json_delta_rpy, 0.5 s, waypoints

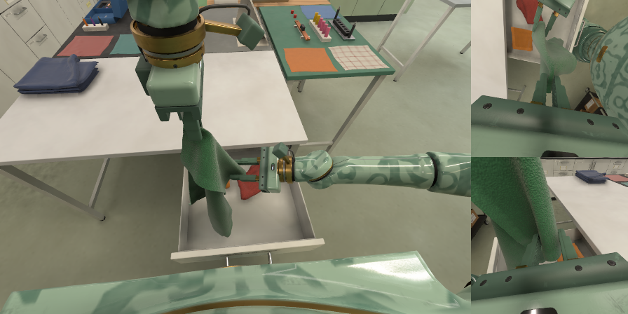R 382 -30 958, 26 91 -32, 95 -19 24, 32. L 335 41 1183, 0 0 -100, -100 2 0, 11. Base. Head -5 56. Camera 120 -6 1412, 56 -5 -83, -9 -100 0

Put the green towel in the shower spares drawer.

{"right": {"position": {"x": 0.2, "y": 0.9, "z": 0.3}, "rotation": {"roll": 0.0, "pitch": 0.1, "yaw": 0.0}, "grip": 0.17}, "left": {"position": {"x": 0.1, "y": -0.2, "z": 0.1}, "grip": 0.07}, "base": {"forward": 0.0, "left": -0.1, "turn_left": 0.0}, "head": {"pan": -0.1, "tilt": 0.0}}
